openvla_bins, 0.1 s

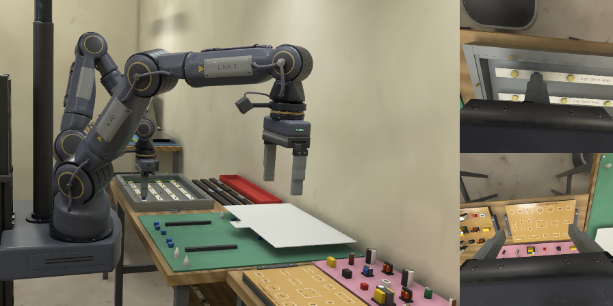R 100 55 1027, -6 99 16, -35 -17 92, 110. L -292 136 1826, -6 99 16, -34 -17 93, 0. Base. Camera 465, 6 -99 -15

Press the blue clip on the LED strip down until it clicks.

128 128 128 128 128 128 255 128 128 128 128 128 128 0 128 128 128
